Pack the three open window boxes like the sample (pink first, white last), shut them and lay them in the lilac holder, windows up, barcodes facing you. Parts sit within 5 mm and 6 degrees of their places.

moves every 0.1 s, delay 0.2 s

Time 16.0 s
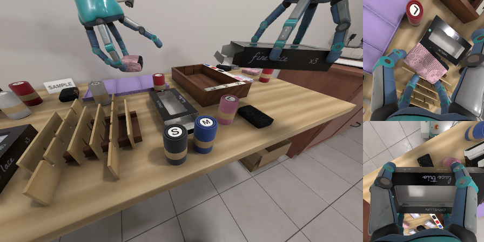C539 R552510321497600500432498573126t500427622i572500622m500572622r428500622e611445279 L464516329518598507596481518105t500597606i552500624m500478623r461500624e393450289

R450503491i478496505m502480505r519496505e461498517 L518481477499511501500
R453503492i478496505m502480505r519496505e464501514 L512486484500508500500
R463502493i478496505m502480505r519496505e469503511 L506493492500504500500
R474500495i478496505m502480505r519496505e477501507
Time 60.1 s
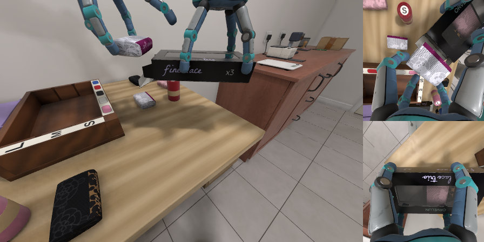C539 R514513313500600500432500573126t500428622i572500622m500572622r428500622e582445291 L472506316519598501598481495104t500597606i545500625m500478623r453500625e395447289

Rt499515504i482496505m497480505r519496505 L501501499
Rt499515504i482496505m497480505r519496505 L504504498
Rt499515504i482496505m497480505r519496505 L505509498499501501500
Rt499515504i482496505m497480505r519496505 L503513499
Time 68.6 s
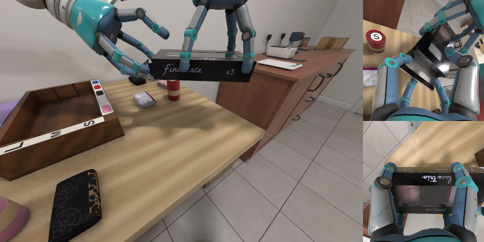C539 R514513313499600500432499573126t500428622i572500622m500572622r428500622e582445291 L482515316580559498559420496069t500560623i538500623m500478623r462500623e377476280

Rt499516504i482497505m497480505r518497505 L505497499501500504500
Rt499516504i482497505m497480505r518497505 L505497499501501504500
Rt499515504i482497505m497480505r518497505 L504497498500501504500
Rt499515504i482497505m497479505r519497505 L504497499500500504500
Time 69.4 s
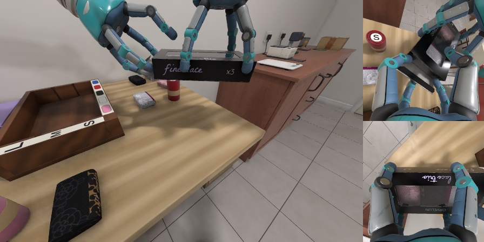C539 R514513313500600500432499573126t500428622i572500622m500572622r428500622e582445291 L484513316572569498569428495068t500560623i538500623m500478623r462500623e381470283

Rt499516504i482497505m497480505r519497505 L503495498500500515500
Rt499516504i482497505m497480505r519497505 L502495499501499516500
Rt499516504i482497505m497480505r518497505 L502494499501500516500i499500500
Rt499515504i482497505m497479505r519497505 L502494499501500516500
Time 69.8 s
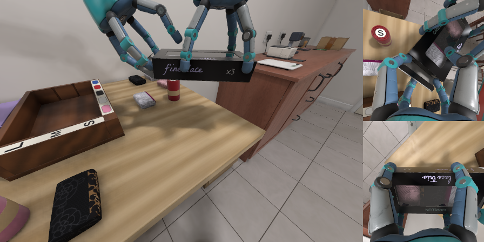C539 R514513313499600500432499573126t500428622i572500622m500572622r428500622e582445291 L485512315556583499583444495068t500560623i539500623m500478623r462500623e387462288

Rt499515504i482497505m497479505r519497505 L502495498501500514500i498500500m500501499
Rt499515504i482497505m497479505r518497505 L502496498501500511500m500503499
Rt499516504i482497505m497479505r518497505 L501497499500500506500m500504498
Rt499516504i482497505m497480505r518497505 L500498499500500502500m500505498
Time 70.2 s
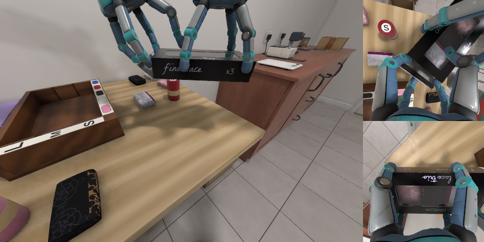C539 R514512313499600500432499573126t500428622i572500622m500572622r428500622e582445291 L485511315536593500593464495069t500560623i538500623m500477624r462500623e397454292

Rt499515504i482497505m497479505r518497505 Lm500506498r501500499
Rt499515504i482497505m497479505r518497505 Lm500506498
Rt499515504i482497505m497479505r518497505
Rt499516504i482497505m497479505r518497505 Li513500500m500501500r487500500
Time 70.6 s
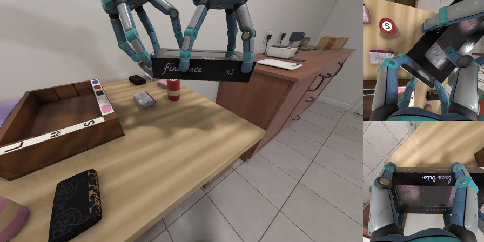C539 R514512313499600500432499573126t500428622i572500622m500572622r428500622e582445291 L485511315533594501594467495069t500560623i538500623m500478623r462500623e399452293

Rt499516504i482497505m497479505r518497505
Rt499515504i482497505m497479505r518497505 Li513500500r487500500
R500499499t499515504i482497505m497479505r519497505 Li513500499m500503499r487500499
Rt499515504i482497505m497479505r519497505 Li513500499r490500500
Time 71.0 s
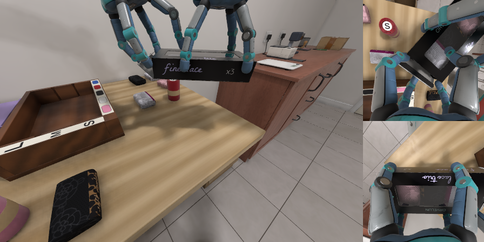C539 R514513313499600500432499573126t500428622i572500622m500572622r428500622e582445291 L485511315533594501594467495069t500560623i545500623m500477624r453500623e399452293

Rt499515504i482497505m497479505r518497505 Li513500498m500501499r494500500
Rt499515504i482497505m497479505r518497505 Li508500500r496500501
Rt499515504i482497505m497479505r518497505 Lm500499500r497500500
Rt499515504i482497505m497479505r518497505 Li502500501r497500501
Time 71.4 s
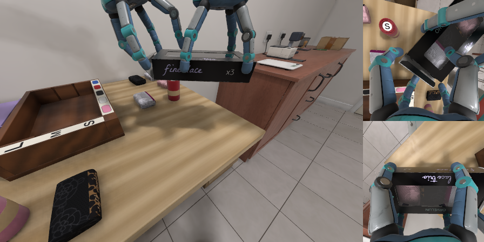C539 R514513313499600500432499573126t500428622i572500622m500572622r428500622e582445291 L485511315533594501594467495067t500560623i560500622m500480623r442500623e399452293

Rt499515504i482497505m497479505r518497505
Rt499515504i482497505m497479505r518497505 Lr498500500
Rt499515504i482497505m497479505r518497505
Rt499515504i482497505m497479505r518497505
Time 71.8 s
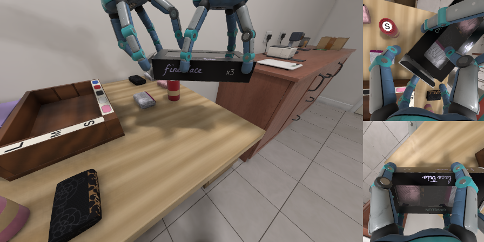C539 R514513313500600500432499573126t500428622i572500622m500572622r428500622e582445291 L485511315533594501594467495068t500560623i563500623m500479623r439500624e399452293

Rt499515504i482497505m497479505r518497505 L502497499r499500500
Rt499515504i482497505m497479505r518497505 L506496499500500498500
Rt499515504i482497505m497479505r518497505 L508495499500500496500
Rt499515504i482497505m497479505r518497505 L506495499500500496500
Rt499515504i482497505m497479505r518497505 L505495499500500496500
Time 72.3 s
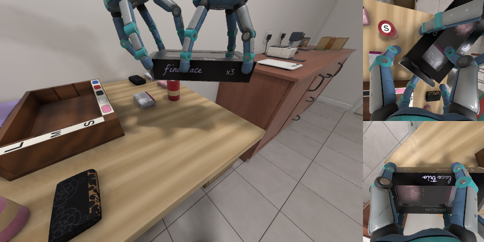C539 R514513313500600500432499573126t500428622i572500622m500572622r428500622e582445291 L487510315535594500594465495068t500560623i563500623m500479623r437500623e400452293

Rt499515504i482497505m497479505r518497505 L504496498500500497500
Rt499515504i482497505m497479505r518497505 L503498498500500498500
Rt499515504i482497505m497479505r518497505 L503498499500500498500
Rt499516504i482497505m497479505r518497505 L503498499500500497500
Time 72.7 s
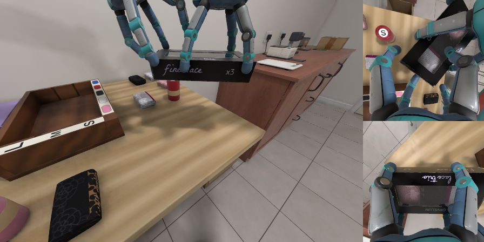C539 R514513313499600500432499573126t500428622i572500622m500572622r428500622e582445291 L489509315539592500592461495068t500560623i563500623m500479623r437500623e399453293

Rt499516504i482497505m497479505r518497505 L503498499500500497500
Rt499515504i482497505m497479505r519497505 L502498499
Rt499515504i482497505m497479505r519497505 Lm500501501
Rt499515504i482497505m497479505r519497505 Lm500502501
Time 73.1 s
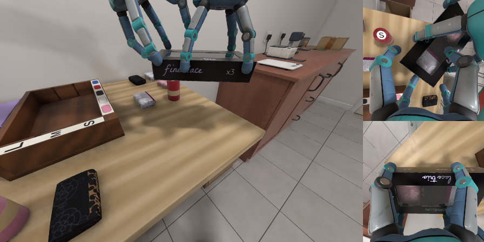C539 R514513313500600500432500573126t500428622i572500622m500572622r428500622e582445291 L490509315543590500590457495069t500560623i563500623m500477623r437500623e399454293

Rt499516504i482497505m497479505r518497505 Lm500504500
Rt499516504i482497505m497479505r518497505 Lm500505499
Rt499516504i482497505m497479505r519497505 L495498499m500506498e497496498
Rt499515504i482497505m497479505r519497505 L485496499500500501500m500507497
Rt499515504i482497505m497479505r519497505 L474494500501500503500m500504497
Rt499515504i482497505m497479505r518497505 L467493500501499505500m500499500
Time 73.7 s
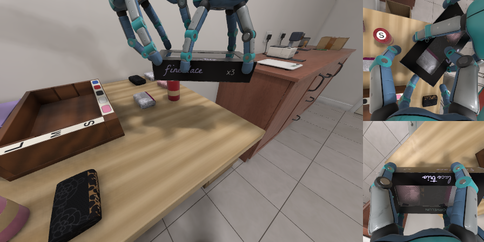C539 R514513313500600500432500573126t500428622i572500622m500572622r428500622e582445291 L489509315543590500590457495067t500560623i563500623m500479624r437500623e398454293

Rt499515504i482497505m497479505r518497505 L462491500500499507500m500496501
Rt499515504i482497505m497479505r518497505 L458489500500500509500
Rt499515504i482497505m497479505r519497505 L461490501501500509500m500497501
Rt499516504i482497505m497479505r519497505 L470492500500500507500
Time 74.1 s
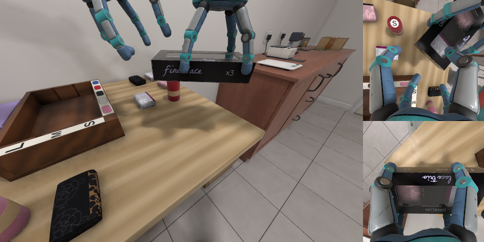C539 R514513313499600500432499573126t500428622i572500622m500572622r428500622e582445291 L476506316536593501593464496065t500560623i563500623m500482622r437500623e390451288

Rt499516504i482497505m497479505r518497505 L481495500500500505500
Rt499515504i482497505m497479505r518497505 L492497500
Rt499515504i482497505m497479505r519497505
Rt499515504i482497505m497479505r519497505
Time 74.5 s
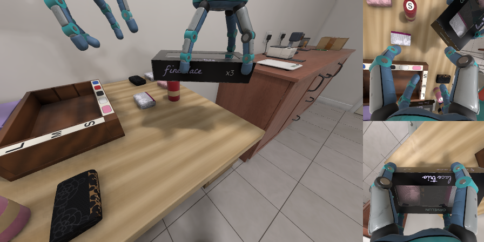C539 R514513313500600500432499573126t500428622i572500622m500572622r428500622e582445291 L463504316527596501596473495067t500560623i563500623m500479623r437500623e384448283

Rt499515504i482497505m497479505r519497505
Rt499516504i482497505m497479505r518497505 Lt500501502
Rt499516504i482497505m497479505r518497505 Lt500510498
Rt499515504i482497505m497479505r519497505 Lt500520493
Rt499515504i482497505m497479505r519497505 Lt500520492
Rt499515504i482497505m497479505r519497505 Lt500517492
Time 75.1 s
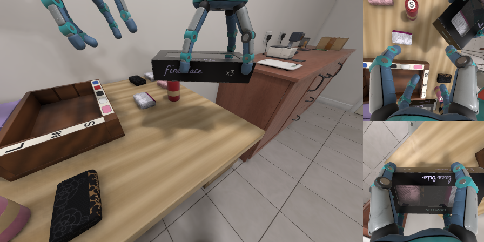C539 R514513313500600500432499573126t500428622i572500622m500572622r428500622e582445291 L462503316526597502597474495073t500565623i563500623m500479623r437500623e384448283

Rt499516504i482497505m497479505r518497505 Lt500511495
Rt499516504i482497505m497479505r518497505 Lt500508496
Rt499515504i482497505m497479505r519497505 Lt500507497
Rt499515504i482497505m497479505r519497505 Lt500506496
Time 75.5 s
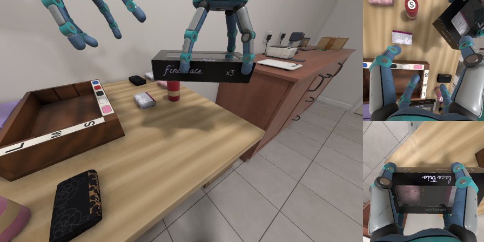C539 R514513313500600500432499573126t500428622i572500622m500572622r428500622e582445291 L462503316526597502597474495092t500585615i563500623m500479623r437500623e384448283

Rt499515504i482497505m497479505r519497505 Lt500506496
Rt499516504i482497505m497479505r518497505 Lt500507494
Rt499516504i482497505m497479505r518497505
Rt499515504i482497505m497479505r519497505 Lt500504496
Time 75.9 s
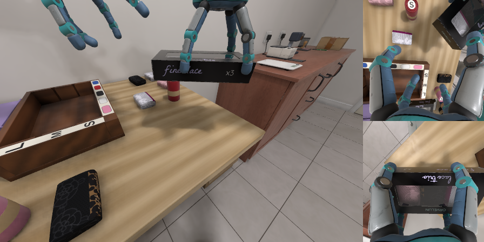C539 R514513313500600500432499573126t500428622i572500622m500572622r428500622e582445291 L462503316526597502597474495101t500594610i563500623m500479623r437500623e384448283

Rt499515504i482497505m497479505r519497505 Lt500501499 B500500501
Rt499515504i482497505m497479505r519497505 B500500505
Rt499516504i482497505m497479505r518497505 B499500511
R500498499t499516504i482497505m497479505r518497505 B499500518
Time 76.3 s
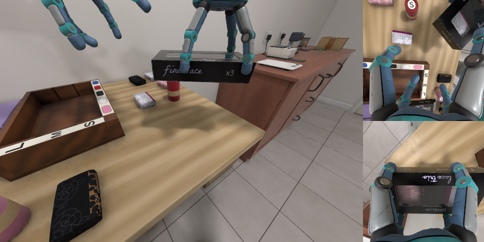C539 R514513313500600500432499573126t500428622i572500622m500572622r428500622e582445291 L462503316526597502597474495106t500598606i563500623m500479623r437500623e384448283

Rt499515504i482497505m497479505r519497505 B499501523
R499498499t499515504i482497505m497479505r519497505 L499499499 B498502528
Rt499515504i482497505m497479505r519497505 L499499499 B497502533
Rt499516504i482497505m497479505r518497505 B497504538
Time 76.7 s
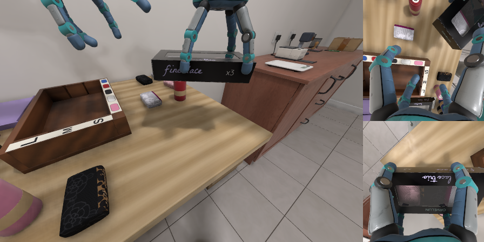C539 R514513313499600500432499573126t500428622i572500622m500572622r428500622e583445290 L462503316526597502597474495106t500598606i563500623m500479623r437500623e384448284

Rt499516504i482497505m497479505r518497505 B497505542
Rt499515504i482497505m497479505r519497505 B497506547
Rt499515504i482497505m497479505r519497505 B497508554
R499499500t499515504i482497505m497479505r519497505 L499499500 B496509558
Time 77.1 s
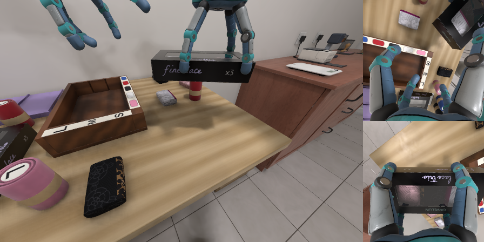C538 R514513313500600500432499573126t500428622i572500622m500572622r428500622e583445290 L462503316526597502597474495106t500598606i563500623m500479623r437500623e385448285

Rt499516504i482497505m497479505r518497505 B495511560
Rt499516504i482497505m497479505r518497505 B494514564
Rt499515504i482497505m497479505r519497505 B493516568
R499499500t499515504i482497505m497479505r519497505 B492518572
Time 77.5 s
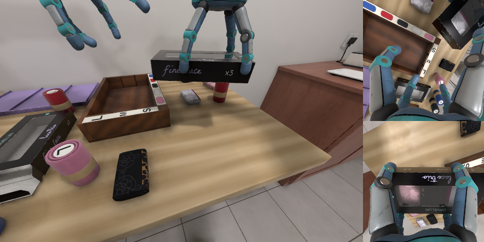C538 R514513314500600500432499573126t500428622i572500622m500572622r428500622e583445290 L461503316526597502597474495106t500598606i563500623m500479623r437500623e385448285

Rt499515504i482497505m497479505r519497505 L499499500 B492521577
Rt499516504i482497505m497479505r518497505 B492523581
Rt499516504i482497505m497479505r518497505 B492526582
R500498500t499515504i482497505m497479505r519497505 B491529582
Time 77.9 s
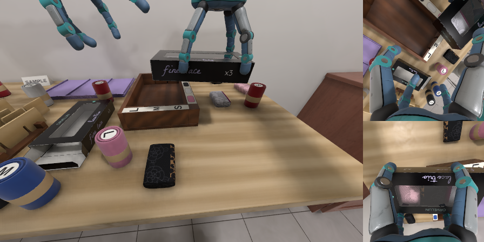C538 R513513314499600500432499573126t500428622i572500622m500572622r428500622e584445289 L461503316526597502597474495106t500598606i563500623m500479623r437500623e385448286

Rt499515504i482497505m497479505r519497505 L500499499 B491532583
Rt499515504i482497505m496479505r519497505 B492535590
R499499499t499516504i482497505m496479505r518497505 B493538595
R498499500t499516504i482497505m496479505r518497505 B494541591
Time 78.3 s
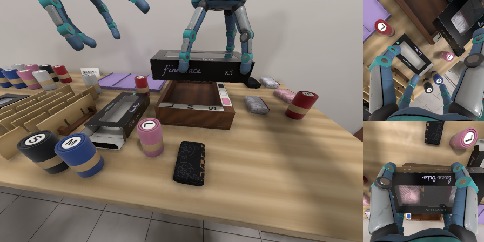C538 R513513314499600500432499573126t500428622i572500622m500572622r428500622e584445289 L461503316526597502597474495106t500598606i563500623m500479623r437500623e385448286

Rt499515504i482497505m496479505r519497505 B495544594
Rt499515504i482497505m496479505r519497505 L500498499 B497546602
Rt499515504i482497505m496479505r519497505 B499548606
R497499500500499500500t499516504i482497505m496479505r518497505 B502551595
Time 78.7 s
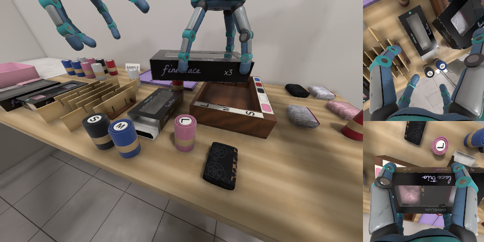C538 R513513314499600500432499573126t500428622i572500622m500572622r428500622e581445292 L461503316526597502597474495106t500598606i563500623m500479623r437500623e383448282

R500499500t499516504i482497505m496479505r518497505 L500499500 B504555568
Rt499515504i482497505m496479505r519497505 L503499501 B503559554
Rt499515504i482497505m496479505r519497505 B501561555
Rt499515504i482497505m496479505r519497505 B500564554
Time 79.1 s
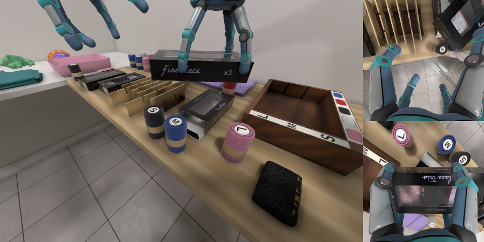C539 R513513314499600500431499573126t500428622i572500622m500572622r428500622e583445289 L461503316526597502597474495106t500598606i563500623m500479623r437500623e385448285

Rt499516504i482497505m496479505r518497505 B500566556
Rt499516504i482497505m496479505r518497505 B500568560
Rt499515504i482497505m496479505r519497505 B500571550
Rt499515504i482497505m496479505r519497505 B500573543
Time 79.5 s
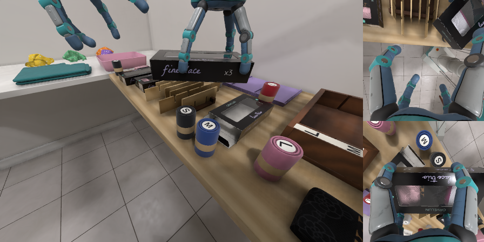C538 R513513314499600500431499573126t500428622i572500622m500572622r428500622e583446289 L461503316526597502597474495106t500598606i563500623m500479623r437500623e385448286

Rt499515504i482497505m496479505r519497505 B500576537
Rt499516504i482497505m496479505r518497505 B499578533
Rt499516504i482497505m496479505r518497505 B498580529
Rt499515504i482497505m496479505r519497505 B498582526
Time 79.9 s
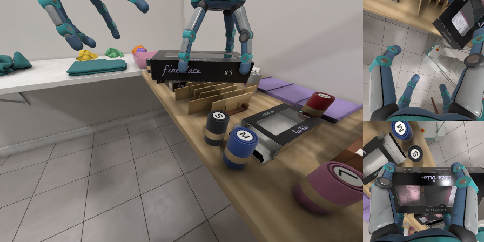C538 R513513314499600500431499573126t500428622i572500622m500572622r428500622e581445292 L461503316526597502597474495106t500598606i563500623m500479623r437500623e383448282

Rt499515504i482497505m496479505r519497505 B499584521
R500499500500501500500t499515504i482497505m496479505r519497505 B498586515
Rt499516504i482497505m496479505r518497505 B498587510
Rt499516504i482497505m496479505r518497505 B497588512
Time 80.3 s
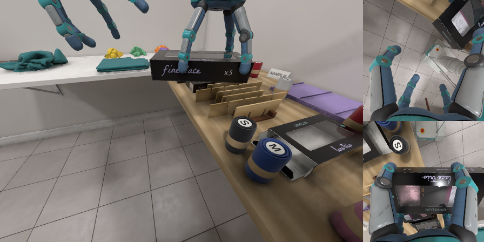C538 R513513313499600500432499573126t500428622i572500622m500572622r428500622e582445290 L461503316526597502597474495106t500598606i563500623m500479623r437500623e384448283

Rt499515504i482497505m496479505r519497505 B497589511
Rt499515504i482497505m496479505r519497505 B498591496
Rt499515504i482497505m496479505r519497505 L502499500 B497592490
Rt499516504i482497505m496479505r518497505
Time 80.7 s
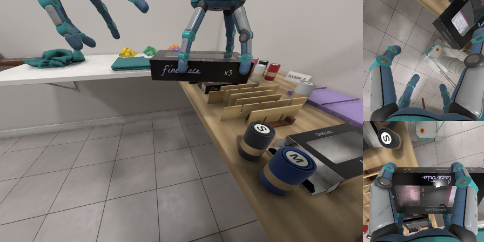C539 R513513313500600500432499573126t500428622i572500622m500572622r428500622e582445291 L461504316526597502596474495106t500598606i563500623m500479623r437500623e384448283

R502497498t499516504i482497505m496479505r518497505
Rt499516504i482497505m496479505r519497505
Rt499515504i482497505m496479505r519497505
Rt499515504i482497505m496479505r519497505
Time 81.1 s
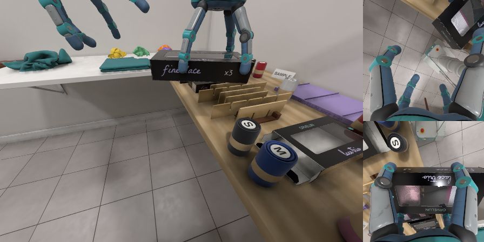C539 R513513313499600500432499573126t500428622i572500622m500572622r428500622e581445291 L461503316526597502597474495106t500598606i563500623m500479623r437500623e383448283

Rt499515504i482497505m496479505r518497505
Rt499516504i482497505m496479505r518497505
Rt499516504i482497505m496479505r518497505 L501498498
Rt499516504i482497505m496479505r519497505
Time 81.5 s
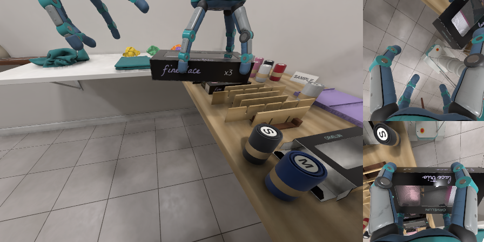C539 R513513313499600500432500573126t500428622i572500622m500572622r428500622e580445292 L461504316526597502597474496106t500598606i563500623m500479623r437500623e382448280

Rt499515504i482497505m496479505r519497505
R498499500t499515504i482497505m496479505r519497505 L498499500 B500500500
R508499500500505500500t499516504i482497505m496479505r519497505 L500499500
R525500501500513500500t499516504i482497505m496479505r518497505 L507499502500501500500
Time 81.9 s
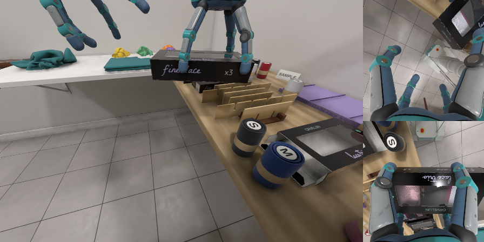C538 R513513313499600500432499573126t500428622i572500622m500572622r428500622e582445291 L461504316526597502597474495106t500598606i563500623m500479623r437500623e384448284

R532503505499521500500t499516504i482497505m496479505r518497505 L500500501500500500500
R533499501500527500500t499515504i482497505m496479505r519497505 L493497494
R544501502501531500500t499515504i482497505m496479505r519497505
R550504506500533500500t499516504i482497505m496479505r519497505e534495485 L502499501
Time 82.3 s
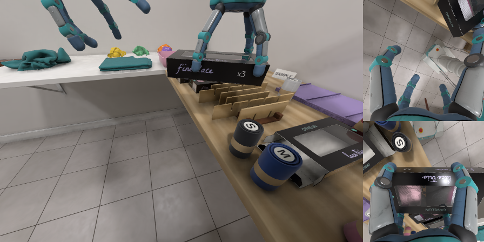C539 R521514314500600500446500584126t500428622i572500622m500572622r428500622e588445289 L462504316526597501596474495106t500598606i563500623m500479623r437500623e384448282

R548503506499533500500t499516504i482497505m496479505r518497505
R547501503500533500500t499516504i482497505m496479505r518497505
R549502502500533500500t499515504i482497505m496479505r519497505
R549503503500533500500t499515504i482497505m496479505r519497505
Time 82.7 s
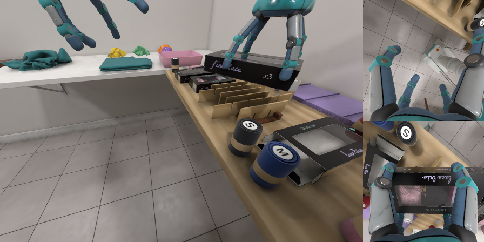C539 R543515317500600500498500600126t500428622i572500622m500572622r428500622e603444283 L461504316526597502596474496106t500598606i563500623m500479623r437500623e383448282

R548502505500533500500t499516504i482497505m496479505r519497505
R548502504500533500500t499516504i482497505m496479505r518497505e524498479
R548502503500533500500t499516504i482497505m496479505r519497505e522498479
R548502503500532499500t499515504i482497505m496479505r519497505e520500480
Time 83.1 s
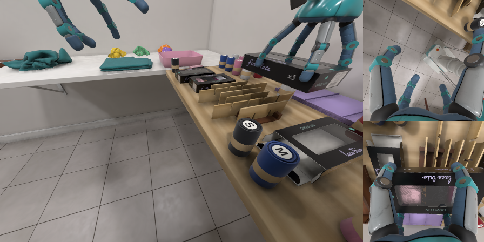C539 R565517319500600500547500588126t500428622i572500622m500572622r428500622e617444274 L461504316526597502596474495106t500598606i563500623m500479623r437500623e383448282

R548502504500532499500t499515504i482497505m496479505r519497505e518502481
R548502504501533500500t499516504i482497505m496479505r519497505e516502482
R548502504501533500500t499516504i482497505m496479505r518497505e514502483
R549502503500532500500t499516504i482497505m496479505r518497505e512502485
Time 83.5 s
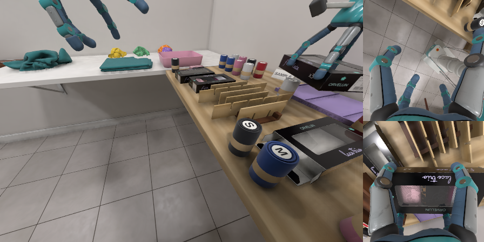C539 R586519321500600499584500555126t500428622i572500622m500572622r428500622e625444266 L461504316526597502597474495106t500598606i563500623m500479623r437500623e383448282

R548502503500532500500t499515504i482497505m496479505r519497505
R548502504500533500500t499515504i482497505m496479505r519497505
R548502504500533500500t499516504i482497505m496479505r519497505
R548502503501532500500t499516504i482497505m496479505r518497505
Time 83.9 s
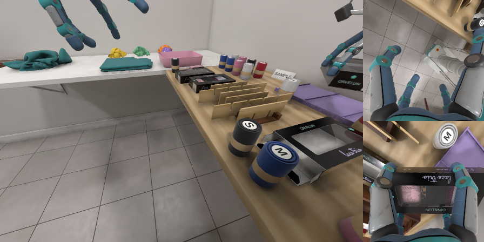C539 R607521323500600499600500508126t500428622i572500622m500572622r428500622e631445259 L461504316526597502596474495106t500598606i563500623m500479623r437500623e383448282

R546506503501531500500t499516504i482497505m496479505r519497505
R543510503500529500500t499515504i482497505m496479505r519497505
R530515502500521500500t499515504i482497505m496479505r519497505e499507505
R514519501500510499500t499516504i482497505m496479505r519497505
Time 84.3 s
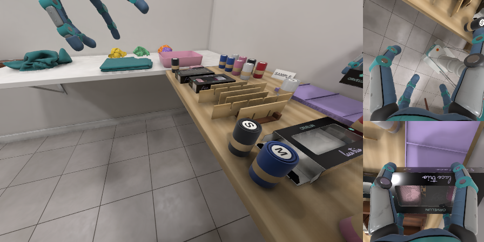C539 R627523325499600500592501460126t500428622i572500622m500572622r428500622e634448256 L461504316526597502597474495106t500598606i563500623m500479623r437500623e383448282

R504513500501503499500t499516504i482497505m496479505r518497505
R501505499t499516504i482497505m496479505r519497505
R500499499500500500500t499515504i482497505m496479505r519497505
Rt499515504i482497505m496479505r519497505
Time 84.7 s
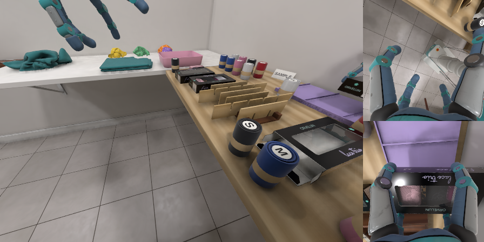C539 R634530326499600500585500447126t500428622i572500622m500572622r428500622e633451258 L461504316526597502597474495106t500598606i563500623m500479623r437500623e383448282

Rt499516504i482497505m496479505r519497505
R494499505500499500500t499516504i482497505m496479505r518497505
R487499511501498500500t499516504i482497505m496479505r519497505
R481500517501497500500t499515504i482497505m496479505r519497505
